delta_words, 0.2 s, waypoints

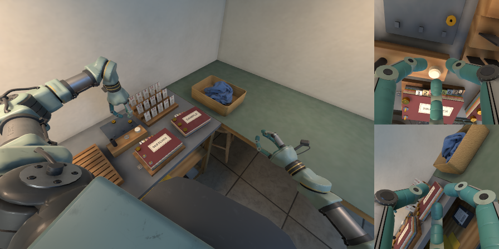R 333 506 382, -39 2 92, 10 99 2, 26, tips 0 -21 146, 18 10 146, -18 11 146. L -312 512 525, 1 100 -1, 6 1 100, 31, tips 0 23 147, 20 -12 147, -20 -12 147. Base. Head 28 48. Camera 647, 0 75 66, 100 0 0

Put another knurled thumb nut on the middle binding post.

R right 0 tipaway 0 open 1t500499499i500500500m500500500 L left 21 down 32 away 42 ccw 8 close 1t500500500i500500500m500500500 B500500500 E500500
